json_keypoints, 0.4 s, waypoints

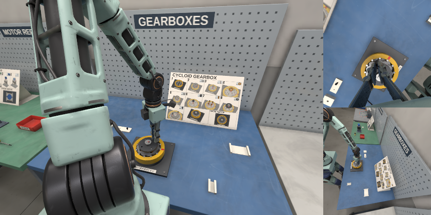R 394 36 99, 0 1 -100, -68 -73 -1, 8. Base. Camera -72 -148 584, 80 25 -54, 28 -96 -3
{"arm": {"points": [393.8, 34.7, 219.4, 403.2, 45.9, 99.5, 384.4, 25.5, 99.3]}, "base": [0.0, 0.0, 0.000]}

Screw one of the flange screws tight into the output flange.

{"arm": {"points": [390.4, 40.2, 219.4, 398.6, 59.6, 99.3, 381.4, 20.5, 99.4]}, "base": [-0.1, -0.1, 0.000]}
